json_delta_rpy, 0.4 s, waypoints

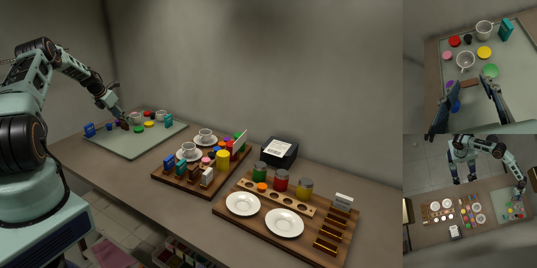R 636 468 851, 50 0 -87, 0 -100 1, 58. Base. Camera -110 -559 1424, 71 52 -49, 58 -81 -1

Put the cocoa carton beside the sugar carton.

{"arm": {"position": {"x": 0.3, "y": 0.3, "z": -6.2}, "rotation": {"roll": 0.1, "pitch": -0.1, "yaw": 0.0}}}
